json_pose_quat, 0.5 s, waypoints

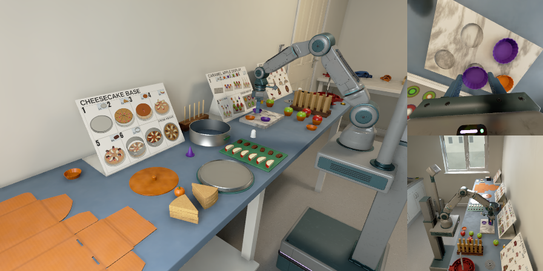R 611 6 58, -1 0 -100, -49 87 0, 58. Base. Camera -93 1345 544, 59 -69 -42, -75 -66 3
{"arm": {"position": [0.611, 0.006, 0.058], "rotation": [0.003, 0.255, -0.967, -0.001], "gripper": 0.058}, "base": [0.000, 0.000, 0.000]}

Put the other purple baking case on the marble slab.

{"arm": {"position": [0.610, 0.005, 0.035], "gripper": 0.053}}
